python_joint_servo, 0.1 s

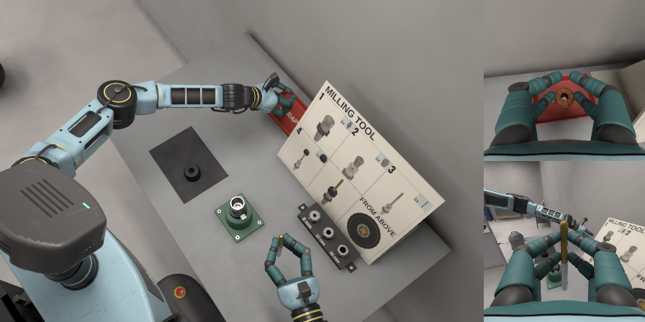R joints -17 15 28 137 -74 77 -144, 373 -171 306, 43 90 0, 90 -43 0, 6, tips 19 -11 130, 19 11 131, -19 11 131, -19 -12 131. L joints 74 29 -96 57 -130 19 -48, 753 172 107, 79 -24 -56, -28 -96 1, 9, tips 18 14 128, 19 -10 127, -19 -21 130, -19 22 131. Torso joints 781. Base. Camera 169 -318 1189, 28 35 -89, 74 -67 -4
right.servo_j([-0.298, 0.254, 0.490, 2.394, -1.296, 1.338, -2.506])
right.gripper.move(0.006)
right.move_thumb(0.019, -0.011, 0.130)
right.move_index(0.019, 0.011, 0.131)
right.move_middle(-0.019, 0.011, 0.131)
right.move_ring(-0.019, -0.012, 0.131)
left.servo_j([1.287, 0.498, -1.674, 0.992, -2.271, 0.332, -0.838])
left.gripper.move(0.009)
left.move_thumb(0.018, 0.014, 0.128)
left.move_index(0.019, -0.010, 0.127)
left.move_middle(-0.019, -0.021, 0.130)
left.move_ring(-0.019, 0.022, 0.131)
torso.move(0.781)
base.move(0.000, 0.000, 0.000)

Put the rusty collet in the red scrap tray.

right.servo_j([-0.299, 0.253, 0.490, 2.395, -1.294, 1.339, -2.507])
right.gripper.move(0.000)
right.move_thumb(0.019, -0.003, 0.127)
right.move_index(0.019, -0.001, 0.125)
right.move_middle(-0.019, 0.000, 0.126)
right.move_ring(-0.019, 0.000, 0.126)
left.servo_j([1.280, 0.477, -1.666, 0.953, -2.286, 0.328, -0.830])
left.gripper.move(0.008)
left.move_index(0.019, -0.010, 0.126)
left.move_middle(-0.019, -0.009, 0.127)
left.move_ring(-0.019, 0.009, 0.126)
